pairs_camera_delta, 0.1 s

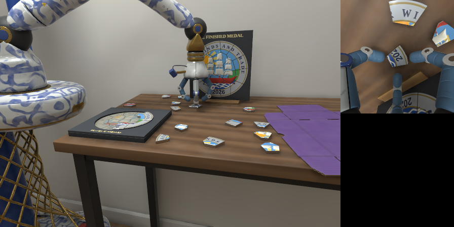R 95 -42 869, 4 95 30, 9 -30 95, 48, tips 0 -32 133, 27 16 133, -28 16 133. Base. Camera 246, -5 -95 -30

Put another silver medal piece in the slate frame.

position x=+0 y=+6 z=+1 grip=-1 index index_x=+0 index_y=+0 index_z=+0 middle middle_x=-1 middle_y=+0 middle_z=+0 | base forward=+0 left=+0 turn_left=+0.0
